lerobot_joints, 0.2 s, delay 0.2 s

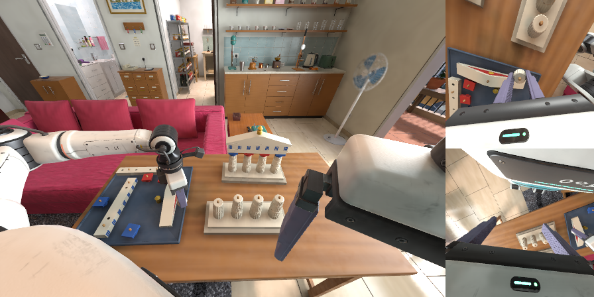R joints 115 23 -71 122 -54 101 -74, 248 -61 373, 0 0 -100, 1 100 0, 128. L joints 67 75 -76 126 -99 87 16, 348 320 124, 0 0 -100, -56 -83 0, 34. Torso joints 391. Base. Camera 146 42 594, 69 38 -61, 48 -88 0
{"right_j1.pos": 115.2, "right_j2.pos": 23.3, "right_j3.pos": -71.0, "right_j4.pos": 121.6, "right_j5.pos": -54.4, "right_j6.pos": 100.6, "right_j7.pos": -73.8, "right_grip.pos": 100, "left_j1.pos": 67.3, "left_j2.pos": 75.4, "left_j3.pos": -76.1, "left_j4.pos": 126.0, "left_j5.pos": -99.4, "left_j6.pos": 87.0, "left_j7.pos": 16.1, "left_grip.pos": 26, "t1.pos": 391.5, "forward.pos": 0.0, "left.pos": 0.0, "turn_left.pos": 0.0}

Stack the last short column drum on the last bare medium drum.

{"right_j1.pos": 115.2, "right_j2.pos": 23.3, "right_j3.pos": -70.9, "right_j4.pos": 121.6, "right_j5.pos": -54.3, "right_j6.pos": 100.6, "right_j7.pos": -73.8, "right_grip.pos": 100, "left_j1.pos": 72.2, "left_j2.pos": 56.0, "left_j3.pos": -73.8, "left_j4.pos": 119.5, "left_j5.pos": -98.0, "left_j6.pos": 96.1, "left_j7.pos": 27.3, "left_grip.pos": 16, "t1.pos": 391.4, "forward.pos": 0.0, "left.pos": 0.0, "turn_left.pos": 0.0}
